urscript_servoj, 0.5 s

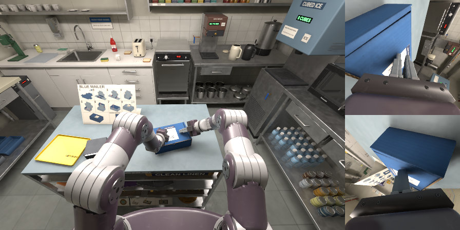R joints 4 57 12 75 -103 -49 -4, 602 -60 973, 29 71 -64, -77 -22 -60, 0. L joints -15 31 43 88 1 -38 -90, 581 47 978, 80 -21 -57, 55 -15 82, 11. Torso joints 786. Base. Head 0 43. Camera 22 0 1667, 73 0 -69, 0 -100 0
servoj([0.0649, 1.0008, 0.2181, 1.3104, -1.7930, -0.8483, -0.0766]) # right
rq_move(255) # right
servoj([-0.2697, 0.5435, 0.7585, 1.5412, 0.0134, -0.6675, -1.5763]) # left
rq_move(225) # left
set_torso([0.786])
set_base([0.000, 0.000, 0.0000])
set_head([-0.0001, 0.7578])

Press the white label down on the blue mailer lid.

servoj([0.0592, 0.9774, 0.2126, 1.3294, -1.8198, -0.8414, -0.0387]) # right
servoj([-0.3672, 0.4237, 0.8240, 1.6924, 0.1183, -0.7483, -1.5943]) # left
rq_move(222) # left
set_torso([0.785])
set_base([0.000, 0.000, -0.0001])
